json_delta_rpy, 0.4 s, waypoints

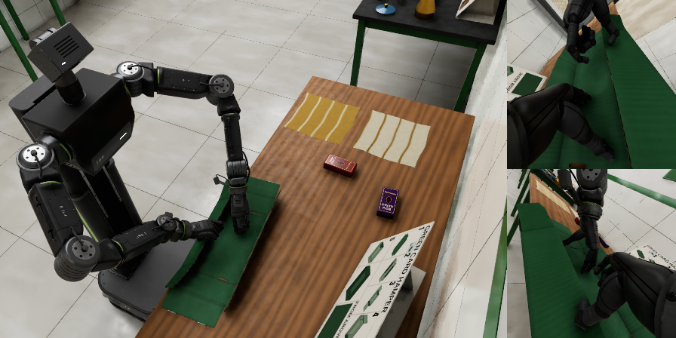R 469 -20 852, 22 22 -95, 67 68 31, 34, tips 15 8 91, 13 72 94, 6 36 62, -8 34 56, -18 33 51. L 506 88 814, 1 0 -100, -47 88 -1, 81, tips 12 11 103, 18 -89 104, 2 -89 105, -11 -90 102, -24 -88 86. Base. Camera 1017 -612 2075, -34 56 -75, 89 45 -7

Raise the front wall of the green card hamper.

{"right": {"position": {"x": 5.9, "y": 1.1, "z": -6.5}, "rotation": {"roll": 0.1, "pitch": -0.3, "yaw": 0.1}, "grip": 0.41, "thumb": {"thumb_x": -3.4, "thumb_y": 1.5, "thumb_z": 0.6}, "index": {"index_x": 0.2, "index_y": -0.8, "index_z": 0.0}, "middle": {"middle_x": 0.0, "middle_y": 0.1, "middle_z": 0.0}, "ring": {"ring_x": -0.1, "ring_y": 0.0, "ring_z": 0.1}, "little": {"little_x": 0.1, "little_y": 0.0, "little_z": -0.5}}, "left": {"position": {"x": -1.9, "y": 1.7, "z": -6.6}, "rotation": {"roll": 1.1, "pitch": 1.2, "yaw": -0.2}, "grip": 0.91, "thumb": {"thumb_x": 0.1, "thumb_y": -0.1, "thumb_z": 0.1}, "index": {"index_x": 0.1, "index_y": 0.3, "index_z": 0.1}, "middle": {"middle_x": 2.5, "middle_y": 9.8, "middle_z": 2.0}}}
